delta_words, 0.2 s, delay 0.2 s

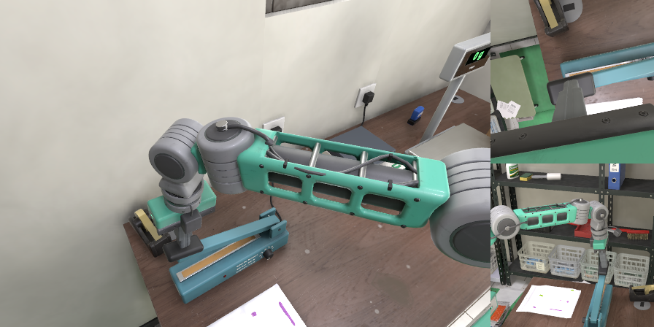R -126 551 347, -14 99 5, 83 9 54, 0. Camera 1503, 0 69 72, 100 -1 0

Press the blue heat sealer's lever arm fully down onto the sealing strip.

R right 17 up 49 away 11 tipaway 0 open 40
